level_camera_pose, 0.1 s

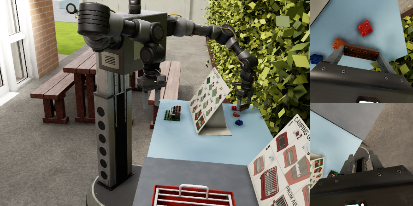R -1 487 1101, 0 100 0, -80 0 -60, 46. L 586 758 1722, 0 100 0, 77 0 64, 95. Base. Camera 804, 1 40 92, 100 -3 0
R500622525500600500420500440046 L646689680500600500577500564095 B500500500

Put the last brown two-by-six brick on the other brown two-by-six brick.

L643686679500600500577500564085
